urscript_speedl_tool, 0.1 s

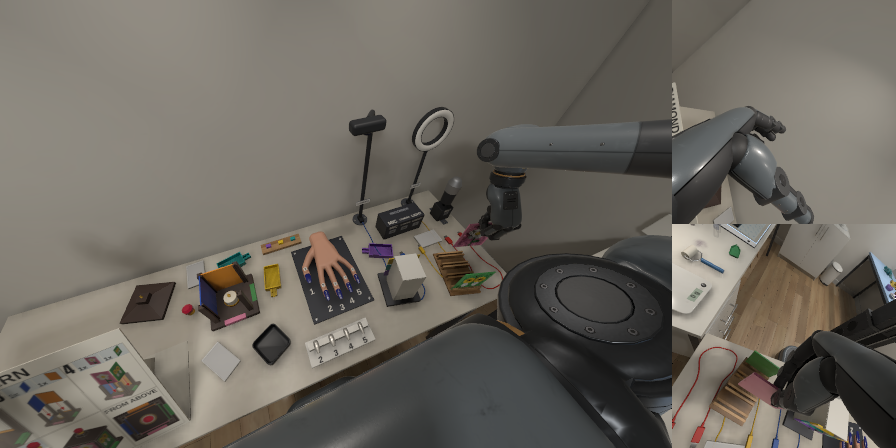R 396 482 379, -2 97 25, 10 25 -96, 0, tips 15 31 125, 23 45 118, 6 46 116, -13 41 66. L -523 220 45, 15 -5 99, 95 -25 -16, 96, tips 17 13 122, 29 -106 123, 6 -107 125, -18 -107 121. Base. Head -23 51. Camera 1526, 0 78 63, 100 0 0

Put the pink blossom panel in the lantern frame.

speedl(in_tool([-0.203, -0.008, -0.117, -0.06, -0.06, -0.08]), a=5) # right
rq_move(255) # right
set_thumb([0.000, 0.000, 0.000]) # right
set_index([0.000, 0.000, 0.000]) # right
set_middle([0.000, 0.000, 0.000]) # right
set_ring([0.000, 0.000, 0.000]) # right
speedl(in_tool([0.000, 0.000, 0.000, 0.00, 0.00, 0.00]), a=5) # left
rq_move(0) # left
set_thumb([0.000, 0.000, 0.000]) # left
set_index([0.000, 0.000, 0.000]) # left
set_middle([0.000, 0.000, 0.000]) # left
set_ring([0.000, 0.000, 0.000]) # left
set_base([0.000, 0.000, 0.00])
set_head([0.00, 0.00])
